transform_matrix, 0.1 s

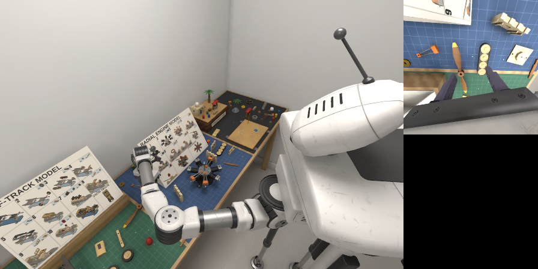R 782 -165 119, 2 11 -99, -97 24 1, 66. Base. Camera 429 389 965, 10 -75 -65, -99 -11 -3
matrix: -0.238 -0.971 0.022 0.782 -0.964 0.239 0.115 -0.165 -0.117 0.006 -0.993 0.119; gripper: 0.066
base: 0.000 0.000 0.000

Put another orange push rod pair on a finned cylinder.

matrix: -0.630 -0.776 0.039 0.810 -0.775 0.631 0.041 -0.189 -0.056 -0.005 -0.998 0.116
